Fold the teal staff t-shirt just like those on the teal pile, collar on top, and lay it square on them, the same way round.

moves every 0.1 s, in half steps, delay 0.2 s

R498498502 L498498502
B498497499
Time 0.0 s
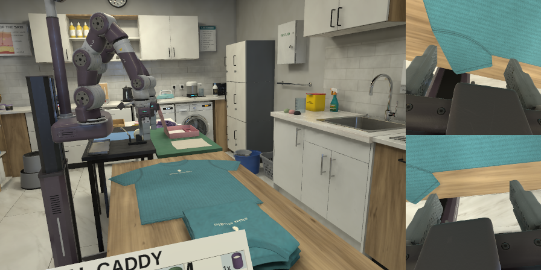C513 R435569553500600500534500406094e401452560 L431572620500600500535500406094e387463637

B492490498
B484481496
B477472494
B470464492
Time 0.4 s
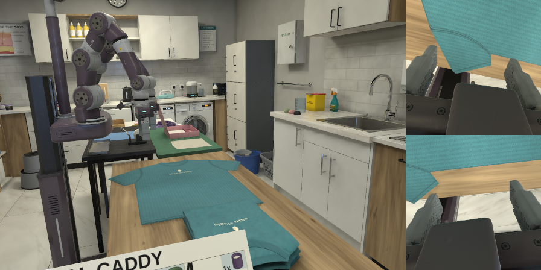C513 R434569550500600499534499406094e400452558 L430573618499600500535500406094e386463634

B465458491
B462454490
B460452489
B460452489
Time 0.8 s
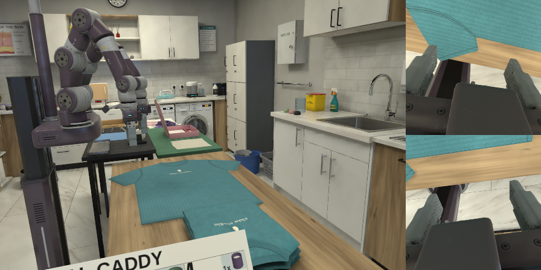C513 R425569527500600500532500405094e392451538 L423572594500600500532500405094e380463615

B462454490
B464457491
B469462492
B475470493
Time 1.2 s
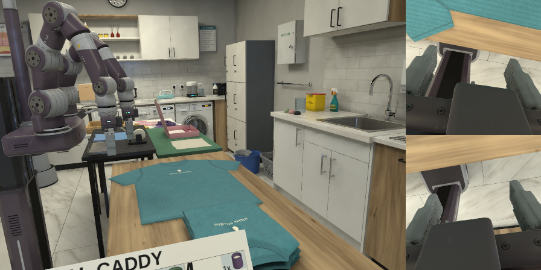C513 R414569498500600500528500404094e381452511 L413572565500600501529501404094e372463588

B482478495
B490487497
hold
hold
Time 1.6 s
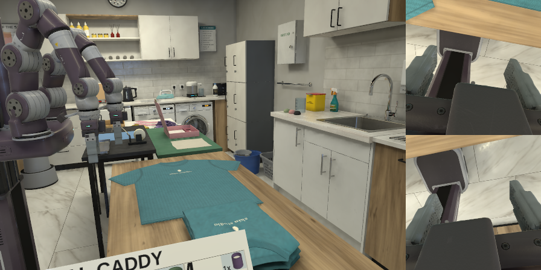C513 R406569482501600500527500404094e373452494 L407572549500600501528501404094e365463571

hold
hold
hold
hold
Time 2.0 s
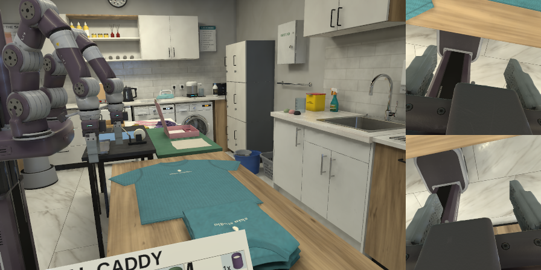C513 R407569483500600499527499404094e373452492 L408572550500600500528500404094e365463569

hold
hold
hold
hold
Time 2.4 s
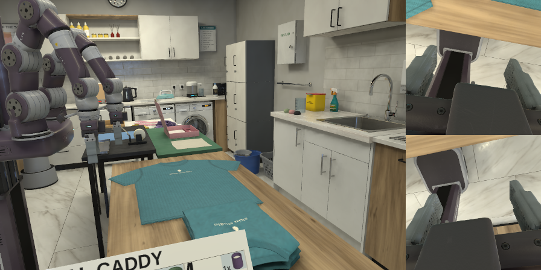C513 R406569481500600500527500404094e373452492 L408572549500600501528501404094e365463569

R500500502500498500500 L497500504500502500500
R502502502 L499502508
R504506503500494500500 L499506514500506500500
R507510505500490500500 L500510520500508500500
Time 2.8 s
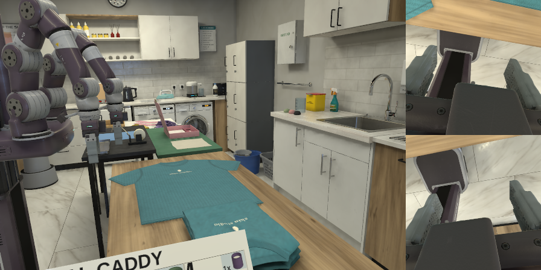C513 R407569482500600500527500404094e373452492 L408573550500600501527501404094e365463569

R513514507500488500500 L503512527500512500500
R517516507500486498500 L504516531500514498500
R520520510500484498500 L505520538500516498500
R522524510500480500497 L504522544500520500497
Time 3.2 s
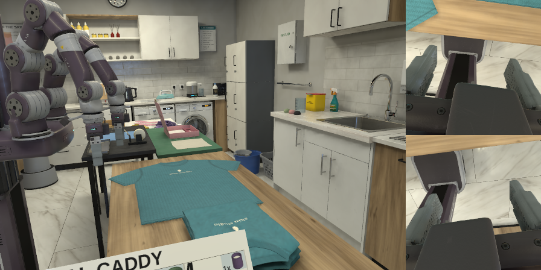C513 R410572483500600500535500406094e377453491 L408575554499600500519501402094e367464571

R526528511498478500500 L505526550500522500500
R528530512498476500500 L506528554500524500497
R530532512500474498500 L507532560500526500500
R532534512500470498497 L508534565500528498500
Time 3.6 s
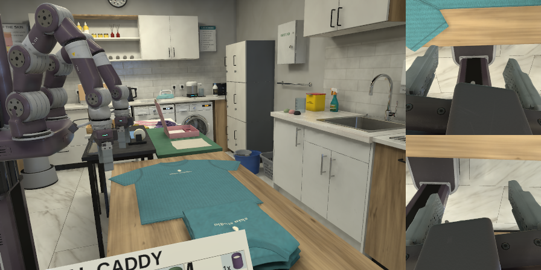C513 R415578485500600499549500413091e385458491 L410581564499600500504500400090e370466575

R534536513500470500500 L508534567502530498500
R538538513500468498500 L507536569502532498497
R540540514500466498500 L509538571500532498500
R540542516500466498497 L510540575500534498500
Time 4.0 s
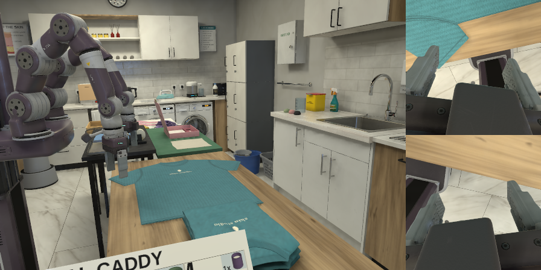C513 R424586487499600500567500426088e395465492 L412589578499600500482500402087e376471581

R540544516500466498500 L510542577502534498500
R542544514500466498500 L510542577502536498496
R542542514500466500500 L512540578502536500500
R542542514500464500496 L512540578502534500500
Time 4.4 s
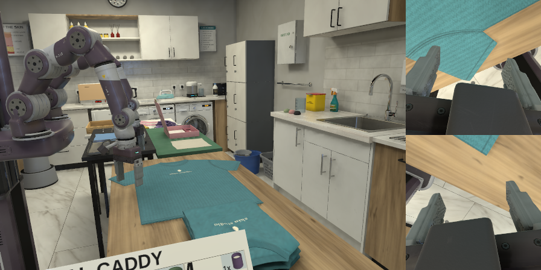C513 R433596490500600500584500447085e405474493 L414598594500600500457500410082e382477591

R542544514500464498500 L510542577502534498500
R542542514500466498500 L510540575502534498497
R540540514500468498500 L510538573500534498500
R538540513500468498497 L509538571500532498500
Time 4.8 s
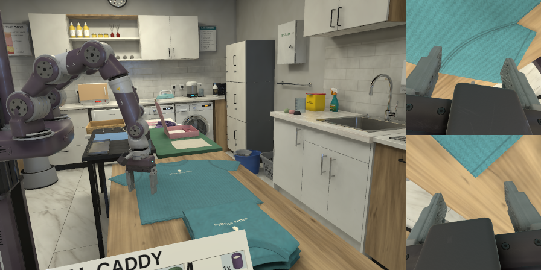C513 R443607493499600500596501471081e414485495 L417608611499600500434499425080e387486603

R536538513500470498500 L510536567502530498500
R534536513500472498500 L508532563502528498500
R533534510500472498500 L509530561502528498500
R531530510500474498500 L508530556502526498497
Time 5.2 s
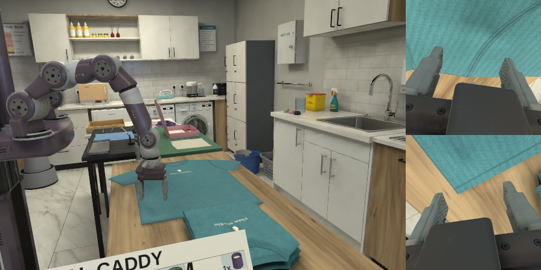C513 R452616496499600500600501495078e420496497 L419616626500600499418499443080e389496613

R527526509500478498500 L507526550502522500500
R525524509500480498497 L506522544500520500500
R521520506500482498500 L505520538500518498500
R517518505500484498500 L504518533502516498500
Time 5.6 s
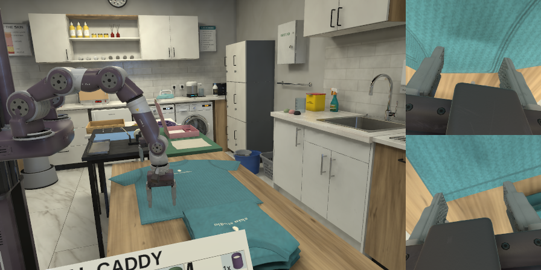C513 R459623498500600500599500514077e423505499 L421623638499600500409499459077e389504621

R513514505500488500500 L501512527502512500500
R511510504500492500500 L502508521500508500500
R508506501500494498500 L501506515500506498500
R502504500500496498500 L499504508500504498500
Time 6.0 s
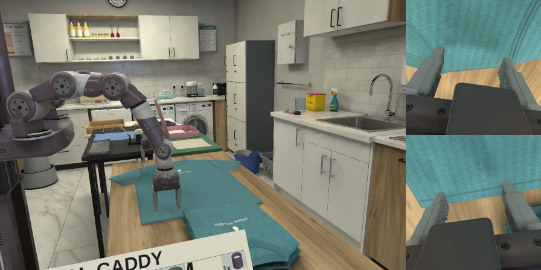C513 R463627500500600499597501525075e425511500 L422627644499600500405499470077e389510626

hold
hold
hold
hold
hold
